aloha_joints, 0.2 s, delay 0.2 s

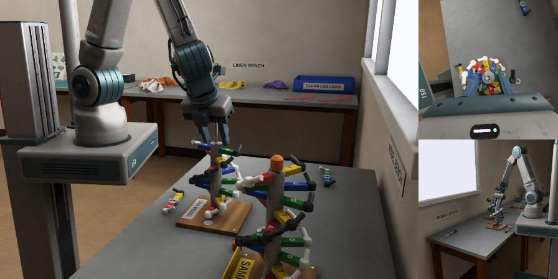R joints 23 17 -13 130 42 50 42, 403 -114 997, 17 44 -88, 94 -35 1, 43. Torso joints 563. Base. Camera 489 -999 1253, -11 95 -28, 99 11 -1
[0.405, 0.301, -0.229, 2.265, 0.738, 0.870, 0.724, 0.39, 0.563, 0.000, 0.000, 0.000]

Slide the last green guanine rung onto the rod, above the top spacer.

[0.447, 0.328, -0.266, 2.072, 0.595, 1.084, 0.716, 0.39, 0.563, 0.000, 0.000, 0.000]
